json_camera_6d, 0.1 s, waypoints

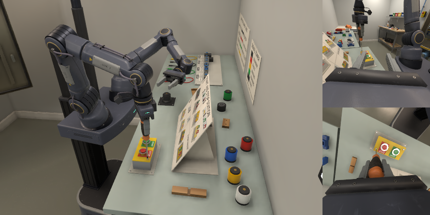R -60 81 938, 4 85 52, -30 -49 82, 32. L 16 -110 1212, -55 52 -65, -83 -26 49, 56. Base. Camera 769, -4 -85 -52
{"right": {"position": [-0.060, 0.081, 0.938], "rotation": [-0.952, 0.191, -0.238, -0.303, -0.491, 0.817], "gripper": 0.032}, "left": {"position": [0.016, -0.110, 1.212], "rotation": [-0.088, -0.813, -0.575, -0.831, -0.258, 0.492], "gripper": 0.056}, "base": [0.000, 0.000, 0.000]}

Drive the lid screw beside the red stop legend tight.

{"right": {"position": [-0.061, 0.084, 0.938], "rotation": [-0.951, -0.127, 0.282, 0.306, -0.504, 0.808], "gripper": 0.000}, "left": {"position": [0.015, -0.110, 1.212], "rotation": [-0.089, -0.814, -0.574, -0.831, -0.257, 0.493], "gripper": 0.056}, "base": [0.000, 0.000, 0.000]}
